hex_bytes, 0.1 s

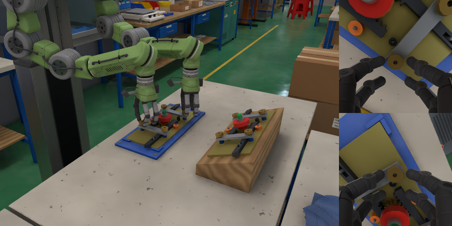R -87 540 1007, -1 100 0, -50 0 87, 32, tips 18 -24 146, 18 24 147, -18 23 146, -18 -24 146. L 82 539 1089, 0 100 0, -14 0 99, 32, tips 19 24 147, 18 -24 147, -18 -24 146, -18 23 147. Base. Camera 598, 0 45 89, 100 0 0

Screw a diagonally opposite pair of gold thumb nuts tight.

7FE8338048117EE52CBE38008008008008008008008008008008008007F58378058027FC52DBF1800800800800800800800800800800800800800800800
